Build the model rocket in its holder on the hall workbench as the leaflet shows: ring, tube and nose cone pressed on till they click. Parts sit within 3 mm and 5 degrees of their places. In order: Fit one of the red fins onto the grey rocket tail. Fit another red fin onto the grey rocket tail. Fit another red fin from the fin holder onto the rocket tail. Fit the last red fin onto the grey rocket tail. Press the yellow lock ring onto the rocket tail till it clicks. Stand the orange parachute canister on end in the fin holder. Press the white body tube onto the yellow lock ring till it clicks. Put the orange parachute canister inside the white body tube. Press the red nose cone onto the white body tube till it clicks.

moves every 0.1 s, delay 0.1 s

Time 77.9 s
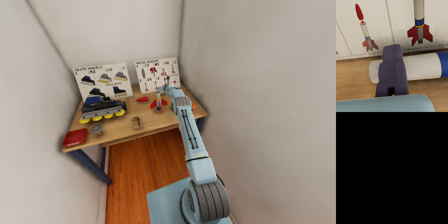C542 R489633494463524590593501538000e518599371

R497509504
R499502501
hold
R500501500
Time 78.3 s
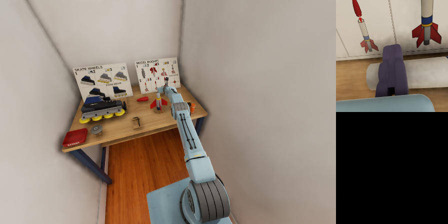C542 R486637497461524589592501540000e518608372

R500504500
R500509500
R500512500
R500510500
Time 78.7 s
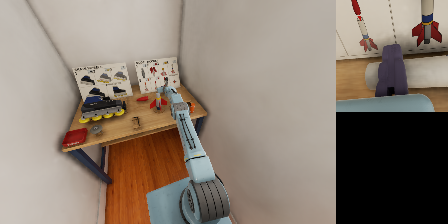C542 R486639497461524589592501540000e518609372

R501505498
R503503494
R504502488e506472498
R506502483e506465495
